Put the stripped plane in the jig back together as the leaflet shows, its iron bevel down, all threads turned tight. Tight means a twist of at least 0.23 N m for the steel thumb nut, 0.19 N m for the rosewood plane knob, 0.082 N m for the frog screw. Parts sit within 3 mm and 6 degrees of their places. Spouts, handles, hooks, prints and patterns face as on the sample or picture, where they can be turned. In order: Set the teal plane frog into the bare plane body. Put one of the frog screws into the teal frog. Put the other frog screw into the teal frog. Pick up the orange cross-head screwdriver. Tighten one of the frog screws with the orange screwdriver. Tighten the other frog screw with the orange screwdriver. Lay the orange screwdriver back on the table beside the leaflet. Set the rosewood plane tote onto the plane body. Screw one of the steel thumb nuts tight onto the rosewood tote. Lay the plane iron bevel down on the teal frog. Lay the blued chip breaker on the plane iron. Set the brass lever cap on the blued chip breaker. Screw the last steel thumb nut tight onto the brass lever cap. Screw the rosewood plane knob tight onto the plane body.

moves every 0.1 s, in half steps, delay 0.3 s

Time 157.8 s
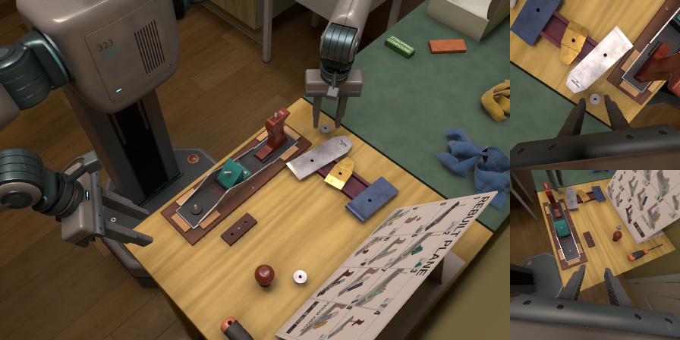C556 R445694346549587513525500403046e331652320 L543731439500600500400500503044e565645518

L500530503
L500522500
L499512501
hold
hold
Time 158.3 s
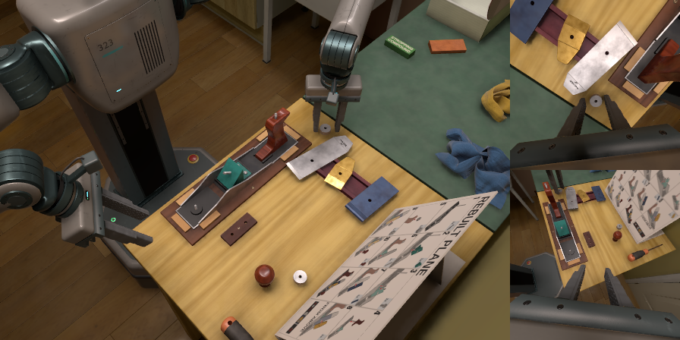C556 R445694346549587513525500403046e331652320 L543737439500600500400500503044e566648518

L499498501500498500460
L499498501500498500460
L499498501500500500467
hold
hold
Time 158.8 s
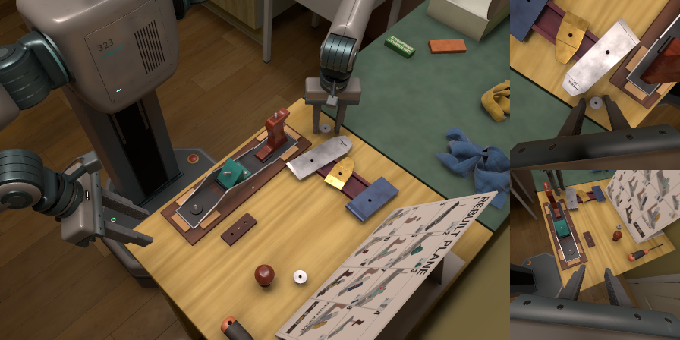C556 R445694346549587513525500403046e331652320 L543738439500600500400500503033e566649518

hold
L499488501
L499474501
L497450500500498500500
L490430499500496500500e495464503
L480406496500492500500e493452499
L468392493500488500500e490440491
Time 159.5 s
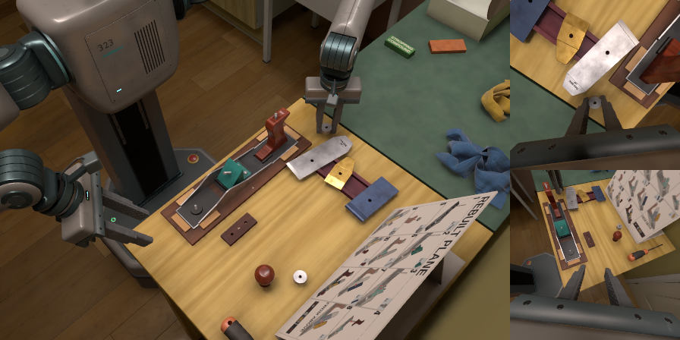C556 R445694346549587513525500403046e331652320 L543737439500600500400500503027e566648518

L451388489500480500500
L437392484500474500500
L421402481501466501500
L411412477501462501500
L404422476501460501500e479424436
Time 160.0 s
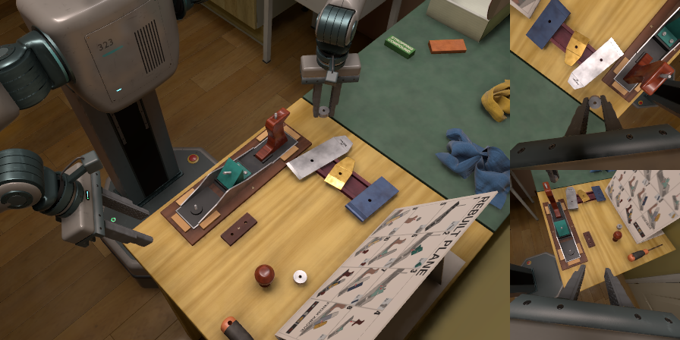C556 R445694346549587513525500403046e331652320 L538717437500600499400500495027e564637518

L401434476500460500500e475422435
L408466477499462501500e476440433
L420502482499466501500
L444524488500476503500
L468528493500484503500
